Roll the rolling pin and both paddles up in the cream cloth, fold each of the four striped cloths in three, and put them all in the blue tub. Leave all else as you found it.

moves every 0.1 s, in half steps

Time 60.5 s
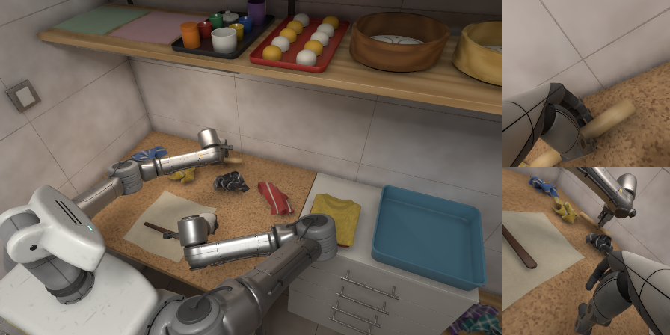C545 R448729401499600500513500599014t516530622i518572624m507547580r489544571e533684361 L455742515500600499488499401021t515470634i526432635m508432635r489453560e379687436

R518500492e480646428 Lt502478493
R509502495e485558469 Lt502478493
R500500500501502497500 Lt502478493
Lt502478493
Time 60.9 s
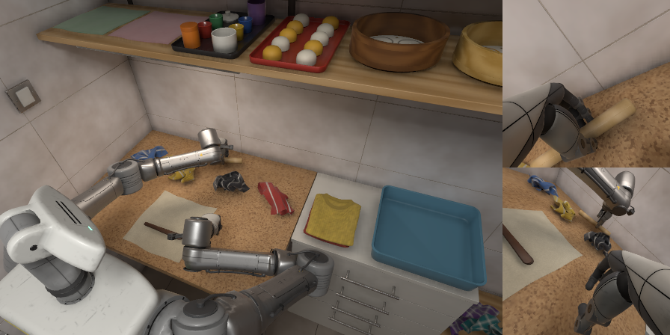C545 R451729400500600500512500599014t516530622i518572624m507547580r489544571e530703352 L455741515500600500487500401021t515470634i526432635m508432635r489453560e379687436

Lt503478493
Lt503478493
R498498497 Lt503478493
R496498498 Lt503478493
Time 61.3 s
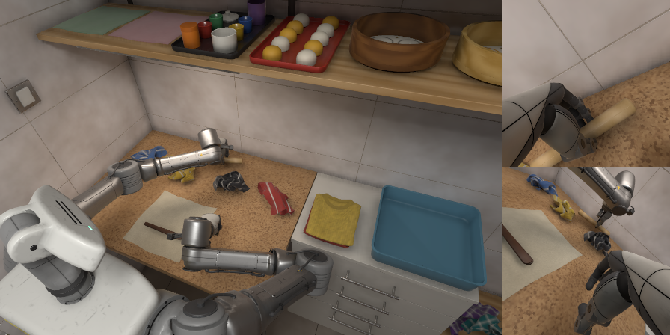C545 R451730400500600500513500599014t516530622i518572624m507547580r489544571e530703352 L455741515500600500487500401021t515470634i526432635m508432635r489453560e379687436

L496496498t503478493
Lt503478493
Lt503478493
Lt503478493
Lt503478493
R499492498 L499492498t503478493
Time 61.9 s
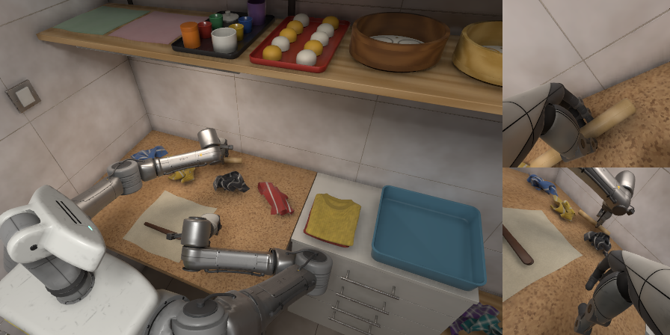C545 R451730400500600500513500599014t516530622i518572624m507547580r489544571e530703352 L455741515500600500487500401021t515470634i526432635m508432635r489453560e379687436

R499480498e503480498 L499478498t503478493e507478501
R499462498e503462498 L499460498t503478493e507460501
R498448497e503452498 L498444497t503478493e507452501
R498446497e503452501 L499444494e506454499
